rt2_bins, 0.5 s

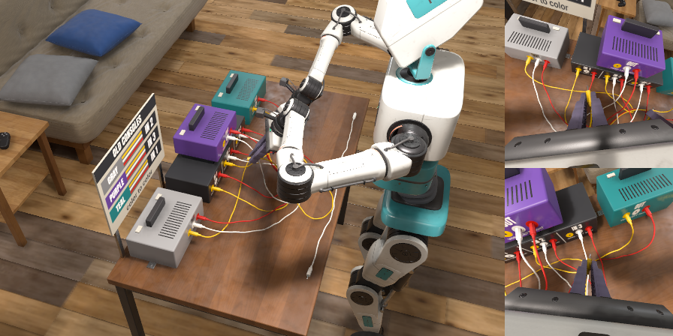R 503 -107 104, 49 -5 -87, -42 -89 -19, 11. L 501 131 183, 51 -2 -86, 32 -92 21, 11. Base. Camera 116 1309 1343, 23 -68 -70, -95 -31 -1

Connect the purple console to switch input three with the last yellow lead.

0 175 151 103 135 117 194 255 176 75 114 122 120 73 255 128 128 128
